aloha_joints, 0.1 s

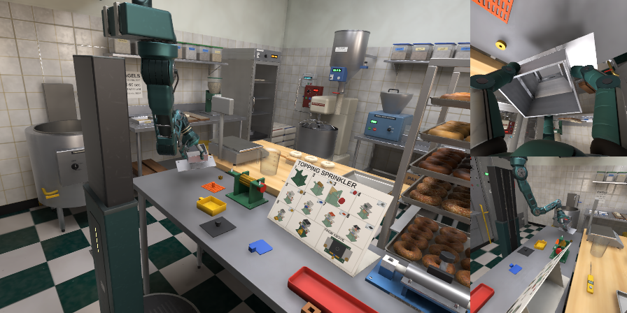R joints -51 18 97 -41 -111 -60, 433 299 159, 38 26 -89, -28 95 16, 98, tips 0 -61 153, 42 24 152, -54 31 153. Torso joints 837. Base. Camera -368 -886 634, 65 69 -32, 74 -67 6
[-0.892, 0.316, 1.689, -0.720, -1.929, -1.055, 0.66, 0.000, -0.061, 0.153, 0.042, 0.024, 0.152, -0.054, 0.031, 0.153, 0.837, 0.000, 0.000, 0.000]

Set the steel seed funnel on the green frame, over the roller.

[-0.877, 0.303, 1.732, -0.649, -1.952, -0.814, 0.56, -0.001, -0.031, 0.150, 0.005, 0.009, 0.141, -0.008, 0.004, 0.141, 0.837, 0.000, 0.000, 0.000]
